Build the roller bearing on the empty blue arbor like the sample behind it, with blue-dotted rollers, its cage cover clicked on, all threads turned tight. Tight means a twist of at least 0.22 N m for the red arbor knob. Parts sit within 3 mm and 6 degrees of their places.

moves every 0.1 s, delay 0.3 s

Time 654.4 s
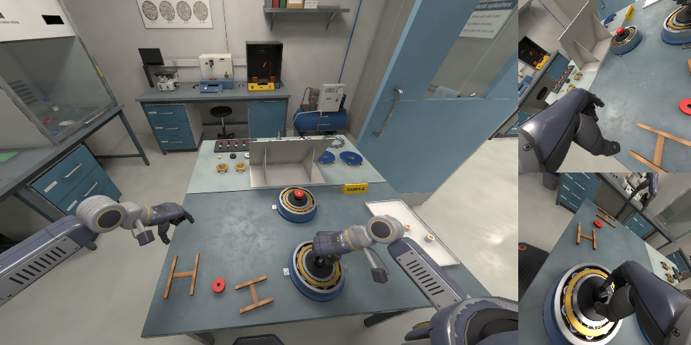C540 R552650311500600500402500518019t515523624i515569626m507545563r490543556l478542551e611610241 L437632325500600499436500423048t515496624i515408626m506457574r490460566l479461560e375580243

R502479500500501500500t500496500m500498507r500499505l500499504 L526515477500519500500t500498500i500505500m501500500r500500501l500501500e503508507
R510471505500504500500t500499500m500499507r500499503l501498505 L525516476500519500500t500488499i501515499m500500499r500500499l500500499e503509507
R520469511500507500500m499500505r500501505l501499506 L525516476500519500500t500508500i500497499m500500501r500500501l500500501e504510509
R531476517500511500500l501499504 L525515476500519500500t500506500i500496500e504509511
R539486523500514500500m500501502e508488500 L525516476500519500500e505508513
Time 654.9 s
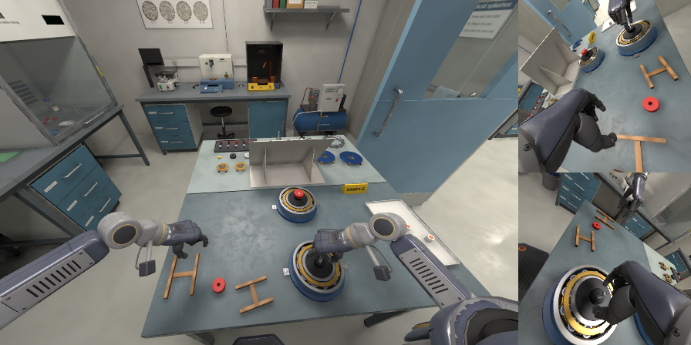C540 R553644312500600500402500519027t515517624i515576626m507543569r490541560l478540554e613607243 L451641312500600500413500451029t515483624i515420626m506457573r490460566l479461559e376585245

R542491525500516500500r500500502l500500501e507489501 L524518477500519499500e506510514
R542492525500516500500m500500501l500500501e506491503 L521520480500517500500
R542492525500515500500e505491505 L514522486500511500500
R542491525500515500500r500499501e505490507 L506521493
R541491524500516500500e505490508 L502513497500501500500
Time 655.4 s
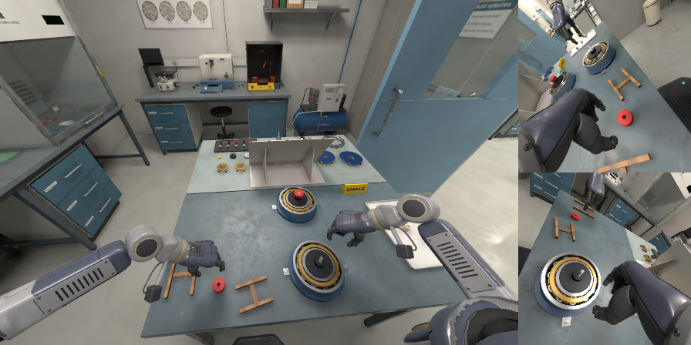C540 R569635322500600500408500540028t515517624i515576626m506544574r490541564l479539559e616602243 L463650301500600500402500481036t515488624i515417625m506457574r490460566l479461560e378589250

R541491524500516499500e505490510
R540491524501515499500e505490511 L499500499
R536492522501513500500e505490512
R529494517500510500500
R520495511500508499500
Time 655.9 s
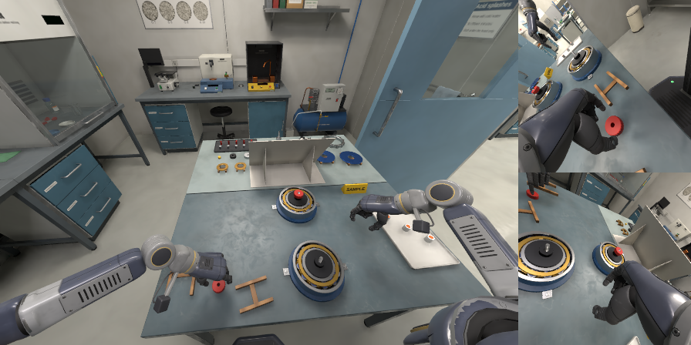C540 R595630337500600499426500567028t515517624i515576626m506543574r490540566l479539559e620595248 L467658297500600500400500492036t515489624i515417625m506457574r490460566l479461560e380593253

R510497505
hold
hold
hold
hold
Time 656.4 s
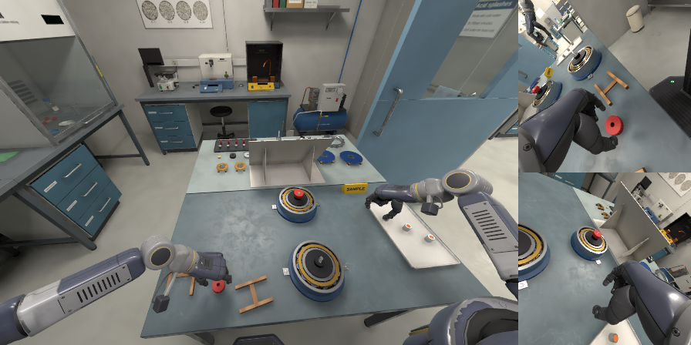C540 R606627345500600500436500577028t515517624i515576626m506543574r490540566l479539559e621592252 L467658297500600500400500492036t515489624i515417625m506457574r490460566l479461560e380593252

hold
R498500499
L499499500
hold
hold
hold
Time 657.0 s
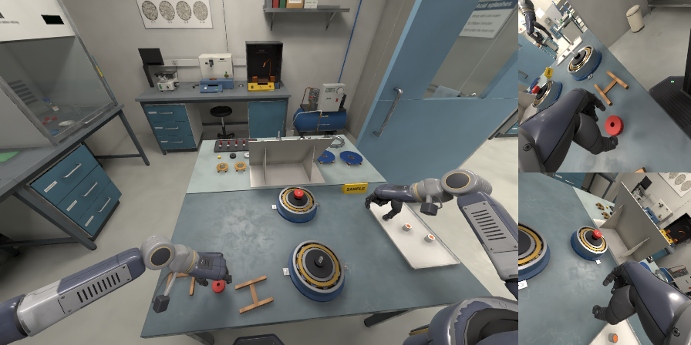C540 R606628345500600500436500577028t515517624i515576626m506543574r490540566l479539559e621593252 L467658298500600500400500491036t515489624i515417625m506457574r490460566l479461560e380593252

L500509499
L500518499500501499500t500494500i500504500
L499519499i500505500
L499515499t500494500i500505500
L499509499t500496500i500505500
Lt500497500i500505500
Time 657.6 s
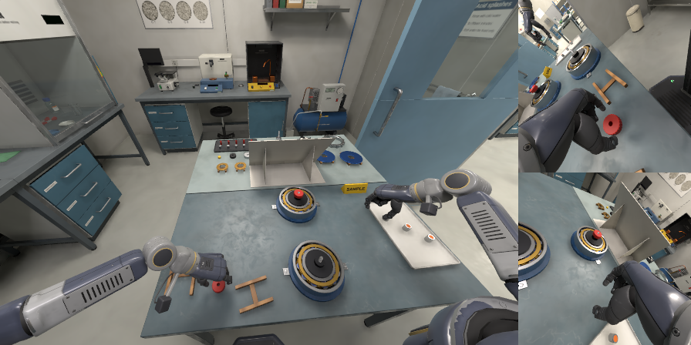C540 R606628345500600500436500577028t515517624i515576626m506543574r490540566l479539559e621593252 L467662298500600500400500492036t515488624i515418625m506457574r490460566l479461560e381595252

Lt500497500i500505500
Lt500497500i500505500
Lt500496500i500505500
Li500505499
Lt500487498i501513497m500500497r500500498l500500498
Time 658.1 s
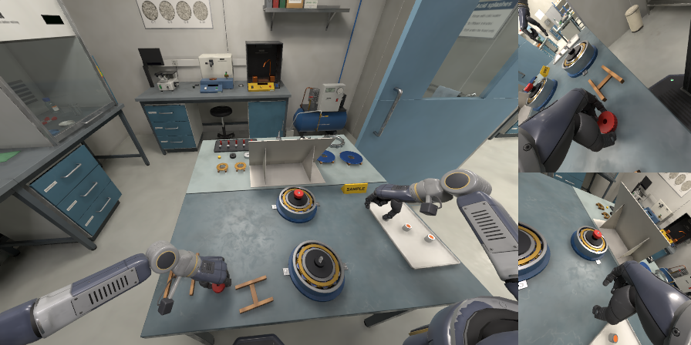C540 R606628345500600500436500577028t515517624i515576626m506543574r490540566l479539559e621593252 L467666298500600500400500492024t515481624i515427626m506457574r490460566l479461560e382597252

Lt501479495i502521494r500500497l501500497
Lt502477494i503521494m500500497
L500498499t502476494i503523494m500500497r500500497l501499497
L500492499m500500497r500500497
L501485499500499500500m500500497l500500498
L508478500500496500500m500500497r500500497l500500498
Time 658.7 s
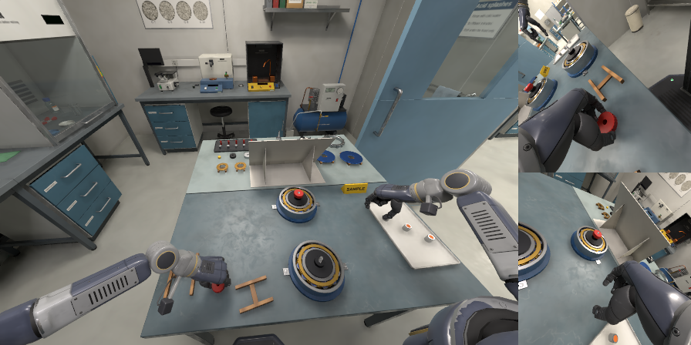C540 R606627345500600500436500577028t515517624i515576626m506543574r490540566l479539559e621593252 L467666298500600500400500492021t515479624i515428625m506457571r490460563l479461557e382597252

L517474502500493500500
L530478504500488500500m500500497r500499497l500499498
R500499499 L541484505500483500500
L545486506501481500500m500500497r500499498l500499498
L545487506501481500500
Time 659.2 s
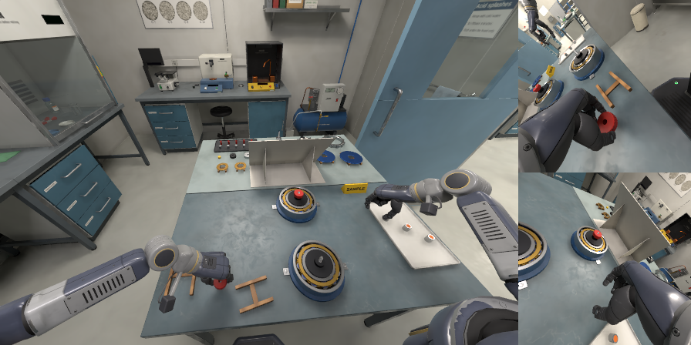C540 R606627345500600500436500577028t515517624i515576626m506543574r490540566l479539559e621593252 L472656299500600500401500484021t515479624i515429625m506457567r490460559l479460554e383596257

L545487506500481500500
L545487506500480500500m500498499r499499499l500499499
L545487506501480500500
L544487506501481500500
L544487506500481500500r500498499
